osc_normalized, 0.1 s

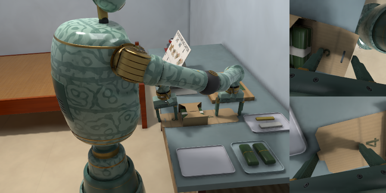R 592 -160 816, -5 3 -100, -90 44 6, 103. L 323 -30 815, 10 -5 -99, -90 43 -11, 72. Base. Camera -337 -1071 1575, 41 79 -46, 87 -49 -6

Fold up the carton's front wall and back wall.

[-0.008, 0.006, 0.000, 0.000, 0.000, 0.000, -0.89, 0.010, -0.005, 0.003, 0.000, 0.000, 0.000, -0.31, 0.000, 0.000, 0.000]
